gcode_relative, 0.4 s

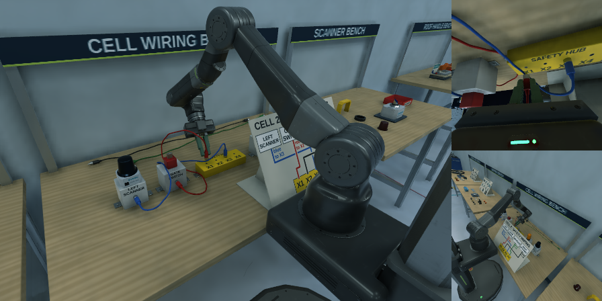R 526 99 82, -69 16 -71, -23 -97 0, 13. Base. Camera -154 504 553, 69 -51 -51, -59 -81 2

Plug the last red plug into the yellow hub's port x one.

G91 G1 X0.8 Y-1.1 Z-9.4 A0.0 B0.0 C0.0 S0.3
